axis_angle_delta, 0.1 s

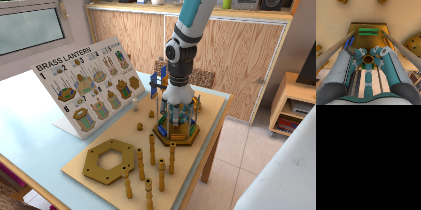R 489 -42 71, 0 0 -100, -54 -84 0, 23, tips 0 -20 146, 19 -6 146, 11 16 146, -11 16 146, -19 -7 146. Camera 146 329 488, 63 -52 -58, -64 -77 -1

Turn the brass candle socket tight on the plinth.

position: 0.0 0.0 0.1; rotation: -0.01 -0.02 -1.00 27.0; gripper: 2.3; thumb: 0.0 -0.1 0.0; index: 0.1 0.0 0.0; middle: 0.0 0.1 0.0; ring: 0.0 0.1 0.0; little: 0.0 0.0 -0.1
